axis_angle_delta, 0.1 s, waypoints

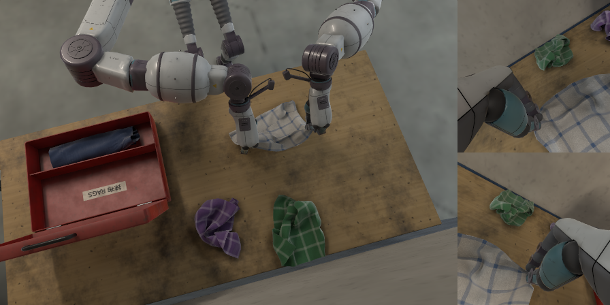R 820 -46 923, -2 3 -100, 97 -23 -2, 0, tips 21 48 154, 29 64 155, 5 57 153. L 825 174 921, -1 -3 -100, -100 1 1, 0, tips 20 -49 154, 30 -60 154, 7 -63 154. Base. Camera 1165 -187 2020, -29 6 -96, 30 95 -4

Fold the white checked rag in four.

right position: 0.9 -0.7 2.5; rotation: 0.36 -0.23 0.91 2.3; thumb: 0.4 3.4 -1.5; index: -0.1 -2.3 -1.0; middle: 0.2 -0.8 -0.4
left position: 0.6 -0.3 2.7; rotation: 0.94 0.32 0.11 2.1; thumb: 0.5 -3.3 -1.5; index: -0.2 2.0 -1.0; middle: 0.0 1.0 -0.5
base: -0.1 0.0 0.0
